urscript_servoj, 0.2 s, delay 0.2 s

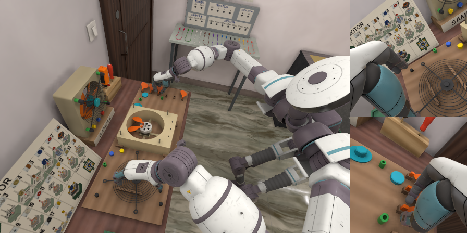R joints 112 83 -74 116 54 -72 63, 708 -507 867, 5 -2 -100, 90 -42 5, 8, tips 21 38 153, 23 78 155, 9 54 93. L joints 133 45 -79 94 77 -72 30, 863 164 1018, 0 0 -100, -94 34 0, 119, tips 22 14 152, 30 -130 154, 6 -130 154. Torso joints 271. Base. Camera 860 443 1697, -20 -64 -74, -98 17 11
servoj([1.9608, 1.4447, -1.2924, 2.0258, 0.9450, -1.2594, 1.1001]) # right
rq_move(238) # right
set_thumb([0.021, 0.038, 0.153]) # right
set_index([0.023, 0.078, 0.155]) # right
set_middle([0.009, 0.054, 0.093]) # right
servoj([2.3194, 0.7916, -1.3871, 1.6444, 1.3460, -1.2605, 0.5292]) # left
rq_move(0) # left
set_thumb([0.022, 0.014, 0.152]) # left
set_index([0.030, -0.130, 0.154]) # left
set_middle([0.006, -0.130, 0.154]) # left
set_torso([0.271])
set_base([0.000, 0.000, 0.0000])

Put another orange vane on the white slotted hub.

rq_move(255) # right
set_thumb([0.021, 0.043, 0.153]) # right
set_index([0.024, 0.072, 0.155]) # right
